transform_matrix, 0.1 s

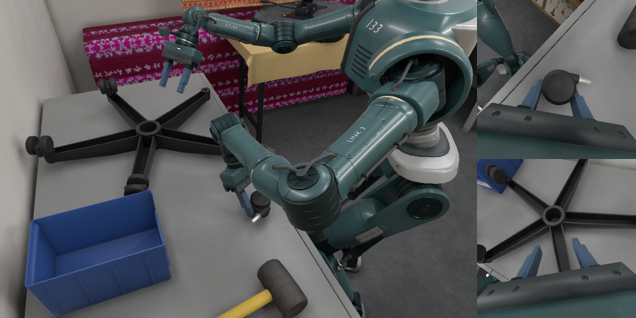R 639 -8 924, 23 58 -78, 93 -38 -1, 59. L 325 295 798, -41 23 -88, 48 88 1, 50. Base. Camera 259 849 1436, 15 -74 -66, -98 -20 0
right matrix: 0.298 0.927 0.229 0.639 0.722 -0.376 0.581 -0.008 0.625 -0.008 -0.781 0.924; gripper: 0.059
left matrix: -0.774 0.483 -0.409 0.325 0.424 0.876 0.231 0.295 0.470 0.005 -0.883 0.798; gripper: 0.050
base: 0.000 0.000 0.000

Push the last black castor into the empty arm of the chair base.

right gripper: 0.085
left matrix: -0.774 0.483 -0.410 0.324 0.424 0.876 0.231 0.295 0.470 0.005 -0.883 0.799; gripper: 0.070
